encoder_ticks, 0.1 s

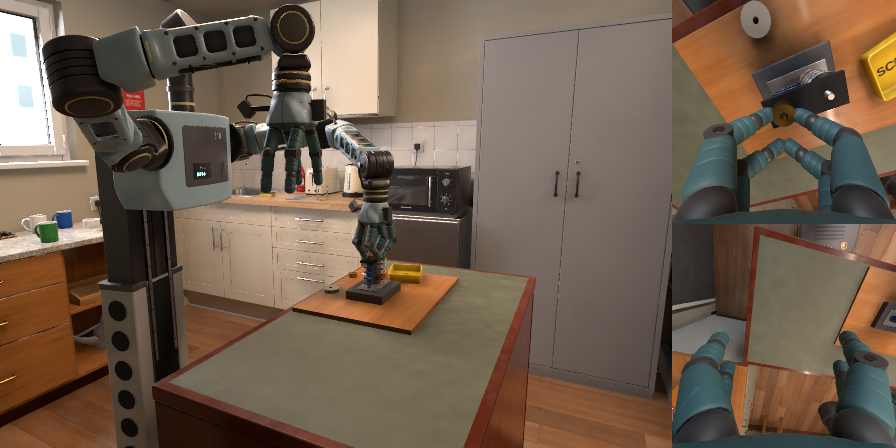R joints 127 59 -111 90 -72 101 119, 482 -339 1199, 0 0 -100, 0 100 0, 112, tips 19 -66 131, 19 66 131, -19 66 131, -19 -66 131. L joints 101 11 -117 70 -71 71 108, 540 44 987, 0 0 -100, 57 82 0, 16, tips 18 16 130, 19 -17 130, -19 -4 126, -19 6 126. Torso joints 775. Base. Camera 737 -995 1253, -27 95 -18, 96 27 -1
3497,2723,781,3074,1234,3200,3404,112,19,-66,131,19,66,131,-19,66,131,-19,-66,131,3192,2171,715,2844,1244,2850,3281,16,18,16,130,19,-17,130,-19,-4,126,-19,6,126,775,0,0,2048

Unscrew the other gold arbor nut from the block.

3497,2723,781,3074,1234,3200,3404,112,19,-66,131,19,66,131,-19,66,131,-19,-66,131,3213,2180,683,2850,1273,2834,3683,1,18,-8,119,18,19,109,-19,18,112,-19,-16,112,775,0,0,2048
